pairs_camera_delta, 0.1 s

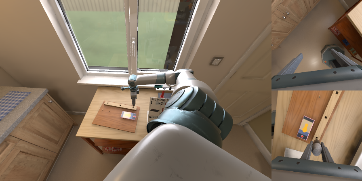R -20 103 921, 0 68 73, -6 -73 68, 34. L -528 480 391, 0 69 73, 63 -57 53, 128. Base. Head -51 47. Camera 1673, 0 -68 -73

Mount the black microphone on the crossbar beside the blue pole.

R: position x=+38 y=-44 z=-31 rotation rx=-0.2 ry=-0.3 rz=-0.5 grip=-10 | L: position x=+0 y=+0 z=+0 | base forward=+0 left=+0 turn_left=+0.0 | head pan=+0.1 tilt=+0.0
